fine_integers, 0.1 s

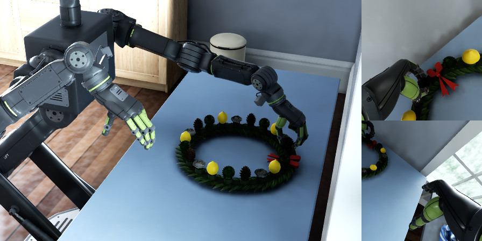R 380 -412 1076, 0 0 -100, 100 0 0, 96, tips 15 -12 123, 21 106 124, 4 106 125, -13 107 122, -28 104 102. L 720 72 842, 0 -2 -100, -100 10 -1, 25, tips 16 -26 124, 23 -65 125, 5 -66 125, -10 -43 56, -22 -42 51. Base. Camera 847 -1455 1775, -26 83 -50, 95 31 2
38022,-41196,107604,-22201,-22209,11,9600,1496,-1205,12306,2111,10566,12424,395,10633,12532,-1254,10669,12162,-2815,10436,10223,71972,7200,84225,21036,-23235,232,2510,1586,-2558,12409,2338,-6524,12529,539,-6611,12482,-1022,-4284,5569,-2189,-4214,5097,0,0,0

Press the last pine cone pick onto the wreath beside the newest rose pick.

37974,-41188,107606,-22202,-22211,32,9600,1492,-1201,12307,2112,10562,12425,393,10631,12533,-1256,10666,12164,-2816,10434,10224,71829,7307,82735,21047,-23180,116,1022,1989,-5712,11258,2124,-4937,12031,508,-5170,11912,-1055,-4234,5603,-2128,-4135,5175,18,-12,-2
